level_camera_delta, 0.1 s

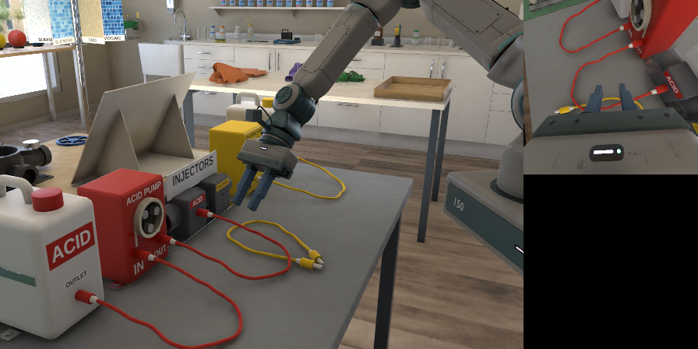R -31 367 888, -44 74 -51, -76 0 65, 30. Base. Camera 472, 0 33 94, 100 0 0

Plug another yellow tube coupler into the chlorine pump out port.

R509500492499476499500 B500500500
